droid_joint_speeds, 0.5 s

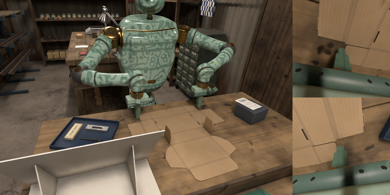R joints 63 44 -70 113 102 -113 102, 433 -191 28, 0 2 -100, -2 -100 -2, 0. L joints 84 45 -96 112 100 -92 95, 441 189 27, 2 -2 -100, -3 -100 2, 0. Torso joints 288. Base. Camera 1201 -439 583, -82 31 -48, 35 94 2

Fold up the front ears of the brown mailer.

[-0.09, 0.00, -0.02, -0.01, -0.13, 0.07, -0.04, 1.00, -0.08, 0.00, -0.03, -0.01, -0.11, 0.05, 0.00, 1.00, -0.001, 0.000, 0.000, 0.000]
